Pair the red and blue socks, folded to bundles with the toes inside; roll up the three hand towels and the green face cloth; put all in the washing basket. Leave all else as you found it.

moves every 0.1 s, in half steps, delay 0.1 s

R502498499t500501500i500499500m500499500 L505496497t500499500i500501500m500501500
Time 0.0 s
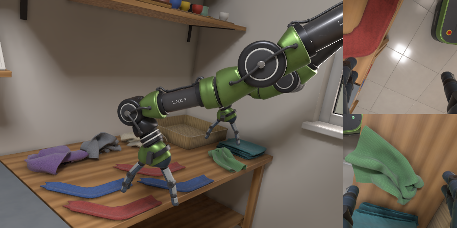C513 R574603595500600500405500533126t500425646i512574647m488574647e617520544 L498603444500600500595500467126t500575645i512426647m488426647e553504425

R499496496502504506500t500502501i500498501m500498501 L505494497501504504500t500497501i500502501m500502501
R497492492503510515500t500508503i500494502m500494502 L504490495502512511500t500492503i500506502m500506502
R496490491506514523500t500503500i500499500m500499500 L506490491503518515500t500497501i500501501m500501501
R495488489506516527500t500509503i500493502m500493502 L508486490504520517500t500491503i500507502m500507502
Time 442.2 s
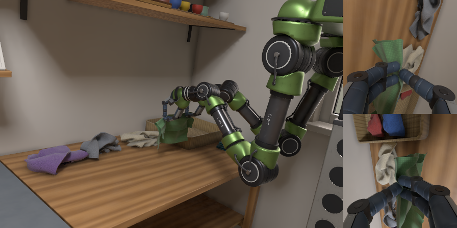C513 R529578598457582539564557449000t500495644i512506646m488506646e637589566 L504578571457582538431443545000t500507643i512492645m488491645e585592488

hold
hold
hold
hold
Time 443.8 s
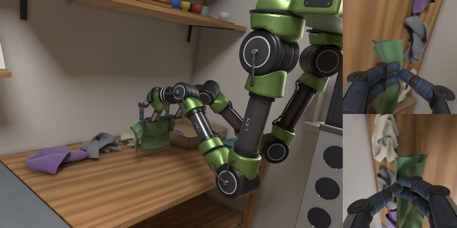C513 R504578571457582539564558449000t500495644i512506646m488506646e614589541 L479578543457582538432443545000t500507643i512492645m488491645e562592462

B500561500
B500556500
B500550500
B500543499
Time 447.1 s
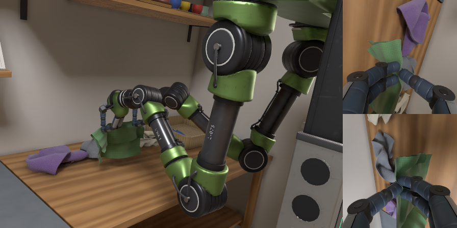C513 R474581543458582539564557449000t500495644i512506646m488506646e584589510 L449581516458582538432443546000t500507643i512492645m488491645e532592432

R476536497497500498500 L476538497
R509532478 L508530479
R535526463 L537526464498500499500
R548524457498500499500 L548522457
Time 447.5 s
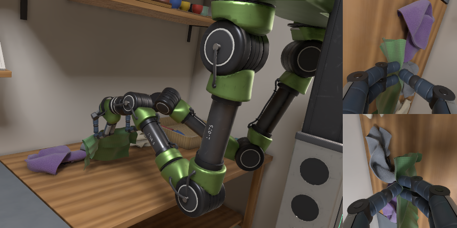C513 R470588543459583537565555448000t500495644i512506646m488506646e581588510 L445588515459583537431445547000t500507643i512492645m488491645e532592432

R551526457 L551526457498500499500
R550532458498500496500 L548532457
R548536457 L548536457497498498500
R551540457 L552540455
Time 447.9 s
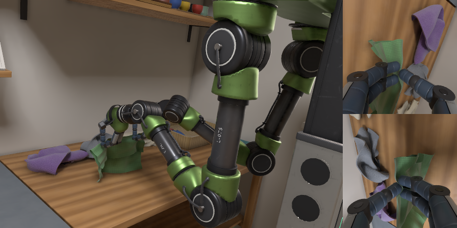C513 R478593535460584536566554447000t500495644i512506646m488506646e590590508 L453593508460584537430446547000t500507643i512492645m488491645e540592423

R558556449497500498500 L558554449498500496500
R563572445495500497500 L564572443496500495500
R568584441496500495500 L566584440496500495500
R566588440496500495500 L567588443496500495500
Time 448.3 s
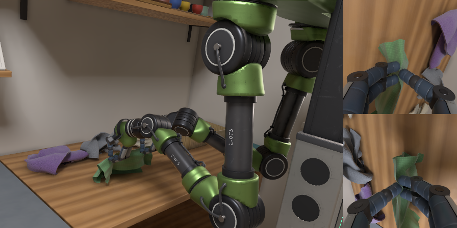C513 R488603526461585535566552446000t500495644i512506646m488506646e601592507 L463603499461586535429449548000t500507643i512492645m488491645e551590411

R560582446496500495500 L560580446496500495500
R553570453496500495500 L553570453
R547560459496500495500 L548560457495500497500
R545552462496500495500 L546552461496500495500
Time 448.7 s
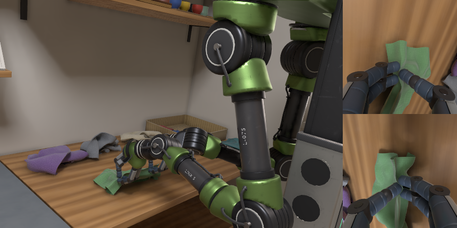C513 R498617517464587533568549445000t500495644i512506646m488506646e612593509 L473617490464587533427451549000t500507643i512492645m488491645e561585398

R545542462494500494500 L543542461494500494500
R541532465493500493500 L541532465494500494500
R529518476 L529518476494500494500
R515508488
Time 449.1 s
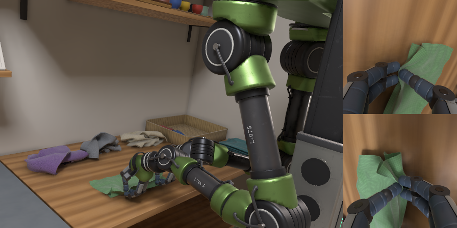C513 R505624510467589530569545444000t500495644i512506646m488506646e617592511 L480624483466589530426455550000t500507643i512492645m488491645e566580391

L505502496
hold
hold
hold
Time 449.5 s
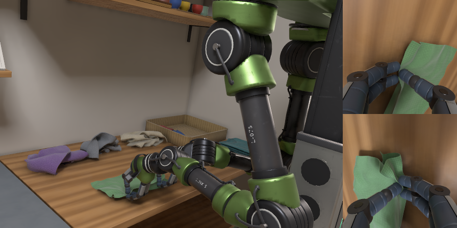C513 R506625510467590530570544443000t500495644i512506646m488506646e618592511 L482625482468590529425457551000t500507643i512492645m488491645e566580390

R501500498498498496500t500506498i500495498m500495498 L501500498498500499500t500496499m500504499
R502500497494498494500t500500499i500499499m500500499 L501500498496502495500t500501500i500499500m500501500
R502500497494500491500t500493501i500506500m500506500 L501500498494502494500t500506502i500496501m500496501
R502498497492500490500t500492502i500506501m500506501 L504500498494502491500t500509502i500492501m500493501
R501498498492500490500t500489502i500510501m500509501 L504498498491500492500t500509502i500493501
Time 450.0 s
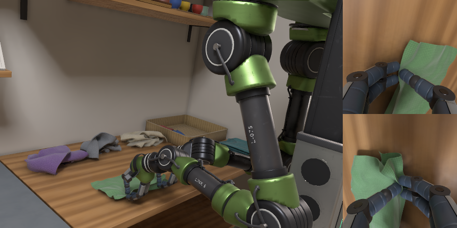C513 R507625509470591527571541443000t500493644i512507645m488507645e617592511 L482625482470591528425459552001t500509643i512491645m488491645e566580391

R504498498492500490500t500493501i500506501m500506501 L504498498492500490500t500506501i500494501m500494501
R504498498489500488500t500493500i500506500m500506500 L502498497490500489500t500505501i500496501m500495501
R505498496487500487500t500496500 L502498497487500487500t500505500i500495500m500495500
R504496498486500484500t500495500i500505500m500505500 L504494498485500483500m500496500
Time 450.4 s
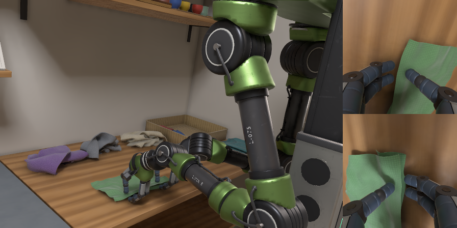C513 R507625509476594522574533441016t500483645i512516647m488516646e615592510 L482625481475594523423466554017t500518645i512483647m488483647e565582393

R503490499485500483500i500505500m500504500 L503488499485500483500t500503500i500496500m500497500
R498474503486500484500t500496500i500505500m500505500 L499474502488500485500t500503500i500496500m500496500
R493458507489500488500t500496500i500504500m500504500 L493458507489500488500t500504500i500496500m500495500
R488444511491500492500t500496500i500504500m500504500 L488446511492500490500t500504500i500496500
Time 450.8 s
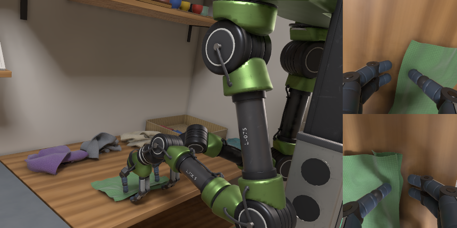C513 R507623508485598514576521439026t500478646i512521646m488521646e611593509 L482623481484598515420478556026t500522645i512479646m488479647e562585398

R483440515493500493500t500496500i500504500m500504500 L485440516491500492500t500504500i500496500m500496500
R477438521 L480438520494500494500
R472438525498500496500t500497500i500503500m500504500 L474438526t500503500i500497500m500497500
R470440528 L468440527
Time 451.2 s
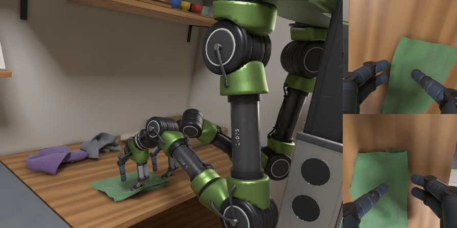C513 R505614511489599509577514438035t500473646i512526647m488525646e603592507 L480614483489599510419485557035t500527645i512474647m488474647e555589407

R470444528 L468444527t500502500
R480460520i500501500 L478460519
L491478511
hold
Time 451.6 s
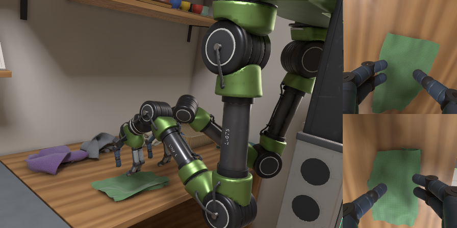C513 R499604515490599509577513438039t500471646i512527647m488528646e595591507 L474604488489599510419486557040t500529645i512472647m488472647e547591416

hold
hold
hold
R500500500 B500497500
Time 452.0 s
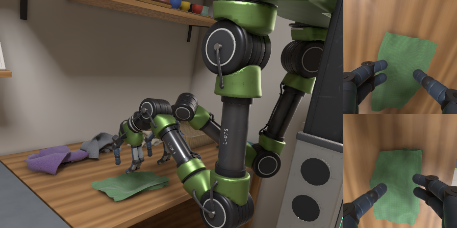C513 R499603516490599509577513438040t500471646i512528647m488528646e594591507 L474603488489599510419486557040t500529645i512472647m488472647e546592417

B500488500
B500474501
B501461501
B501451501
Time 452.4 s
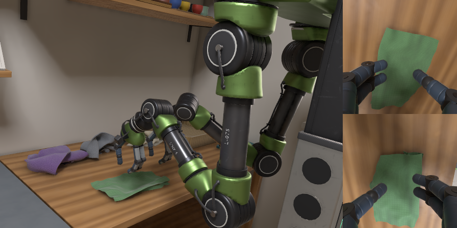C513 R502604519491599509577513438040t500471646i512528647m488528646e598591511 L477604491490599510419486557040t500529645i512472647m488472647e550592421

B501444501
B501440501
B501439501
B500441501
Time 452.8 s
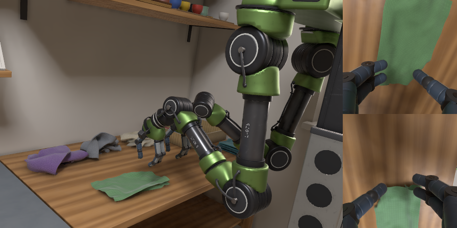C513 R518604538490599509577513438040t500471646i512528647m488528646e613591529 L494603510489599510419486557040t500529645i512472647m488472647e565592439

B500446501
B501455500
B501466500
B500478500
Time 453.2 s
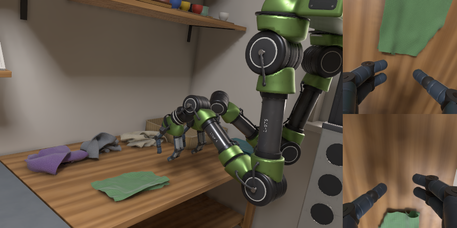C513 R533603554490599509577513438040t500471646i512528647m488528646e628591547 L508603526489599509419486557040t500529645i512472647m488472647e581592456

hold
hold
hold
hold
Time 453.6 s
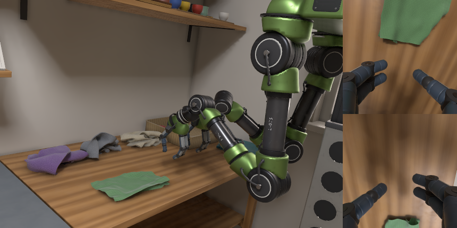C513 R537604559490599509577513438040t500471646i512528647m488528646e632591551 L513604532489599509419486557040t500529645i512472647m488472647e585592461

hold
hold
hold
hold
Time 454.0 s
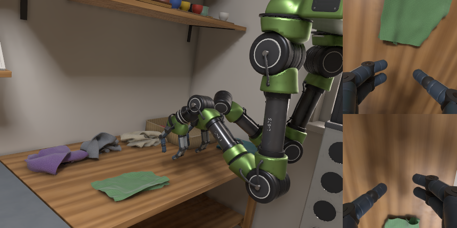C513 R537604559490599509577513438040t500471646i512528647m488528646e632591551 L512604531489599510419486557040t500529645i512472647m488472647e585592460

hold
R487494532500502500500t500499500i500501500m500501500 L485494531t500501500i500499500m500499500
R471488567500504500500t500498500i500502500m500502500 L468490565t500502500i500498500m500498500
R460484596 L454486590500498500500
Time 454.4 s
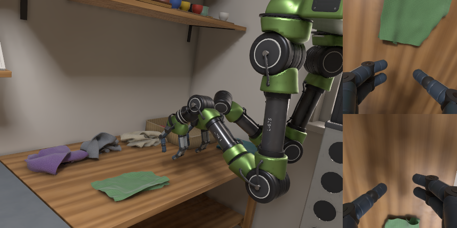C513 R537603560490599509577513438040t500471646i512528647m488528646e632591551 L512603532489599510419486557040t500529645i512472647m488472647e584592461

R457484601499504502500t500498500i500502500m500502500 L450486594t500502500i500498500m500498500
R459482602501504503500 L450486594i500498500
R458480599501506503500t500498500i500502500m500502500 L452484593t500502500i500498500m500498500
R461480598 L452486593i500498500
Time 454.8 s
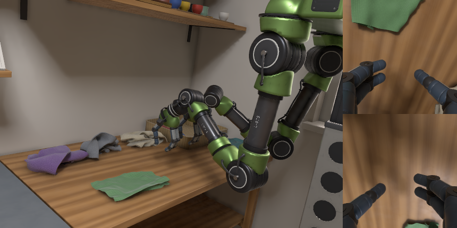C513 R529601577490599508576513436044t500469646i512530647m488530646e624589555 L503602548490599509418486556044t500531645i512470647m488470647e571592476

R459484597502506501500t500498500i500502500 L451488595t500502500i500498500m500498500
R458490599m500501500 L447492597t500501500
R456494598502504501500t500498500i500502500m500502500 L445496598t500501500i500498500m500498500
R456498595501504503500t500499500 L443500596t500501500i500499500
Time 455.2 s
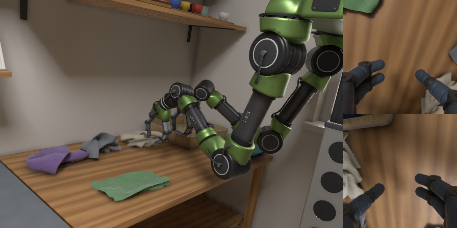C513 R522598594490599509574513434048t500467646i512532647m488532646e615586560 L494600565490599509418486556048t500533645i512468647m488468647e560589490

R457500593t500499500 L441504595502498501500t500502500i500499500m500498500
R458502592t500499500i500501500 L441504595i500499500
R458500592502502501500t500498500i500502500m500501500 L441504595i500498500
R458500592499504502500 L442504598m500499500
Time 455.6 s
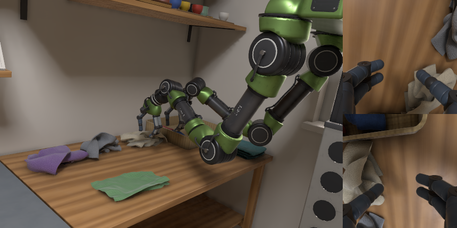C513 R514599611490599509572514432050t500466646i512533647m488533646e606581568 L484601582490599509418487555051t500535645i512467647m488467647e551583504

R460500588t500499500i500501500 L445504593i500499500
R472500563 L462502563
L482500531
hold
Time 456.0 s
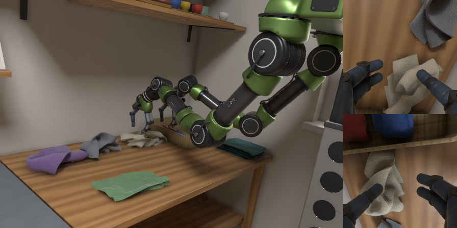C513 R506599626490599508571513431052t500465646i512534647m488534646e599575575 L474602598490599509418487555052t500535645i512466647m488466647e543574516

hold
R504498498502500501500
hold
R507498500500502500500t500502500i500498500m500499500 L498508503499494497500t500498500i500502500m500502500
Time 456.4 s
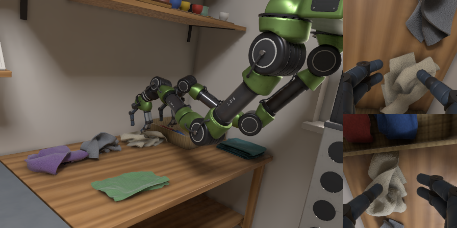C513 R506599627490599509571514431052t500465646i512534647m488534646e599575576 L474601599489599509418486555052t500535645i512466647m488466647e543574516

R514496500500506500500t500506499i500496500m500496500 L495520511498482496500t500494499i500504499m500504499
R524492499500510500500t500501500i500499500m500499500 L492528516497472493500t500499500i500501500m500501500
R529492499500512500500t500504500i500497500m500496500 L493534519497464493500t500496500i500503500m500503500
R530490498499512502500i500497500 L491536518498462492500
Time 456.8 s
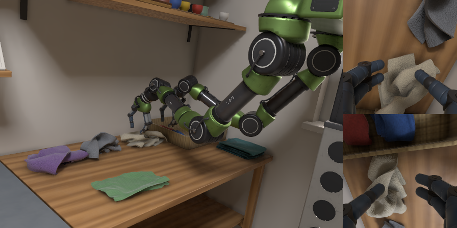C513 R508599627490599509569514429047t500468645i512532647m488532646e600575575 L473605600491599508413488548046t500532645i512468646m488468646e542572519

R530492498499512502500t500505500i500495500m500495500 L491536521498462492500t500496500i500505500m500505500
R530492498500512500500t500505500i500495500m500495500 L491536521498464492500t500496500i500504500m500505500
R527492498500512500500t500505500i500495500m500495500 L493538519495464492500t500496500i500504500m500505500
R524494499500510500500t500501500i500499500m500500501 L493538515497468493500t500496500i500504500m500504500
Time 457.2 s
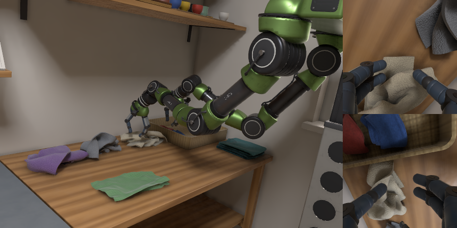C513 R513597627490599510564514424038t500472645i512528647m488527646e603577574 L471611604495600505404494527039t500528645i512472646m488472646e539566525

R520496499t500504499i500497499m500497499 L495536511496476495500t500499500i500501500m500501500
R515498498500504500500t500502500i500497500m500497500 L498536506498482496500t500496499i500503499m500503499
R510496499500504500500t500503499m500497499 L500534504497488498500t500499500i500500501m500501500
R508498498500504500500t500501501m500498501 L501536503499488497500t500497500i500503500m500503500
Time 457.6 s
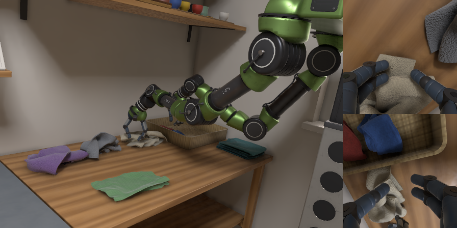C513 R516597627490599510560514421031t500476645i512524646m488524646e604579573 L470618606498600501401498512033t500525645i512475646m488475646e536559531

R508498498500504500500t500502500i500499500m500499500 L499536502498488499500t500499501i500502501m500502501
Rt500506499i500496499m500496499 L500528500498490499500t500498500i500502500m500501500
R506498499500502500500t500500501i500499500m500499500 L503516499t500494498i500505499m500505499
Rt500498500 Lt500501500i500501500m500501500
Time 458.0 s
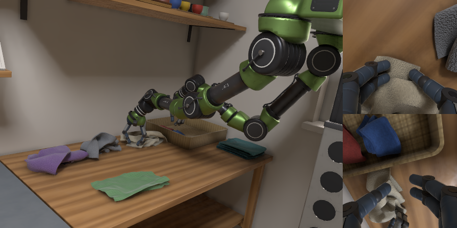C513 R517597627490599510558514420026t500479645i512522646m488522646e605579573 L470625607500600500400500505028t500522645i512477647m488478646e534554534

Rt500497501 Lt500502501
Lm500499501
hold
L502500497m500499501
L502502497m500499501
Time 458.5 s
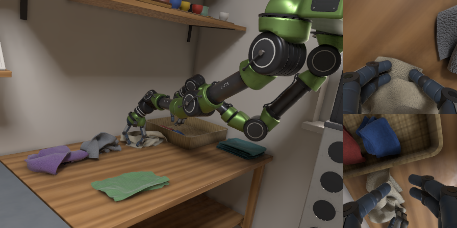C513 R518597627490599510558514420028t500477646i512522646m488522647e605579573 L470625607500600500400500504027t500523646i512479646m488479646e534553535

Li500499501
L502504497
Lt500499499
Lt500495499i500503499m500503500
L503504495500500500500t500492498i500506498m500506499
Lt500491497i500507497m500507498
L503504495t500491497i500507498m500508498
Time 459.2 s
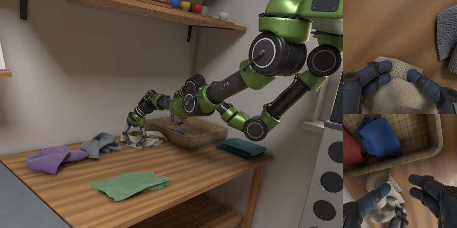C513 R518597627490599510558514420028t500477646i512522646m488522647e605579573 L470626607500600500400500504021t500519645i512481646m488480646e534553535

Lt500493497i500507498m500507498
L502504497t500496499i500504499m500505499
Lt500499500i500502500m500502500
Lt500502502i500499501m500500501
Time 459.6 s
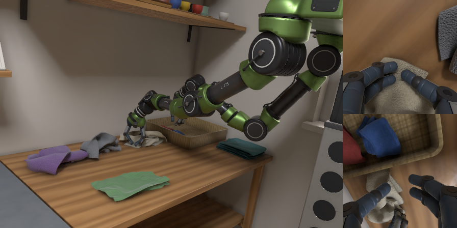C513 R518597627490599510558514420028t500477646i512522646m488522647e605579573 L470626607500600500400500504005t500510641i512489644m488488644e534553535

L503504495t500504502i500498502m500498502
Lt500504502i500497502
Lm500498502
hold
Li500498501
Lt500499500i500499500m500499501
Lt500495499i500502500m500502500
Lt500490496i500506498m500506498
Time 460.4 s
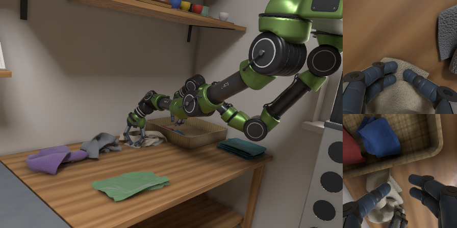C513 R518597627490599510558514420028t500477646i512522646m488522647e605579573 L470626607500600501400500504008t500513644i512488645m488488644e534553535

hold
L503504495t500492497i500507498m500507499
L503504495t500495498m500505499
Li500504499
Lt500498500i500503500m500503500
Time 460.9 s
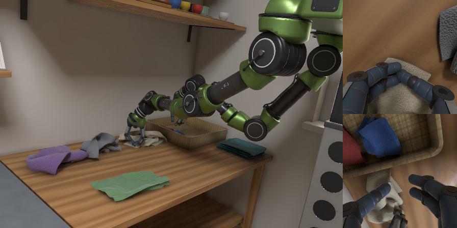C513 R518597627490599510558514420028t500477646i512522646m488522647e605579573 L470626607500600500400500504000t500503640i512494643m488494643e534553535

L503504495t500497499i500503499m500503500
Lt500495498i500505498m500505499
Lt500492496i500507497m500507498
L503504495t500490495i500508496m500508497
Li500509496m500508497
L503504495m500508497
Lt500491496
L503504495m500508497
hold
Lt500491495m500509497
Li500509496
hold
Lt500490495
L503500492
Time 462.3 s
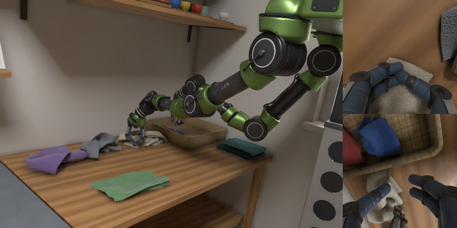C513 R518597627490599510558514420028t500477646i512522646m488522647e605579573 L471626607500600501400500504000t500501641i512496643m488496643e534553535

L504492491500500500500
L504486486501500503500i500509496
L506478487502500504500m500509496
R501498498 L507474485i500510496
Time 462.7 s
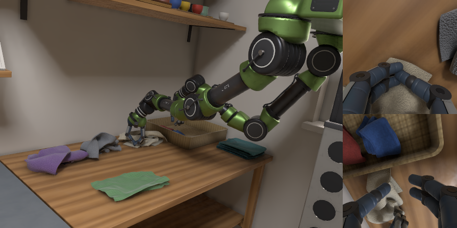C513 R518597627490599510558514420028t500477646i512522646m488522647e605579573 L471625606499600501400499504000t500501641i512496643m488496644e535556533

L506472487502500504500
L506472487
L504478491t500504505i500499503m500499503
L504486493502500501500i500500503
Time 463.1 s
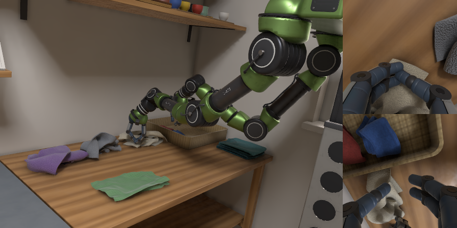C513 R518597627490599510558514420028t500477646i512522646m488522647e605579573 L472621604497600502400497504000t500502641i512497644m488496644e538561530

Lt500502503i500501502m500500502
Lt500496498i500505498m500505498
L501498498t500497499i500504498m500503499
Lt500499500i500502499m500502500
Lt500499500m500502500
Lt500499500m500501500
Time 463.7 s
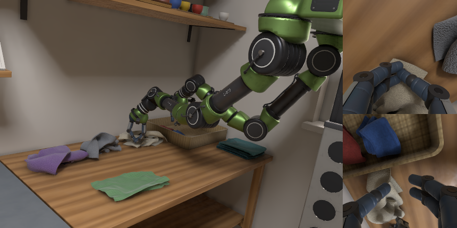C513 R518597627490599510558514420028t500477646i512522646m488522647e605579573 L472620604497600503400497504000t500504645i512496647m488496647e538562529

Lt500499500i500501499
hold
Lt500500499
Lt500500499
Lm500502499
Lt500498500i500502499
Li500503499m500503499
Lm500502499
Lt500499500i500502500
Li500501500m500501500
Lt500500499
Lt500500499
Lt500500499
Lt500499500i500502499m500502499
Lt500498500
hold
Lt500499500
Li500501499m500501499
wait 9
L503498499499500497500
L502498501499502494500t500500499i500501500m500501500
L500498500499502494500t500506500i500495500m500495500
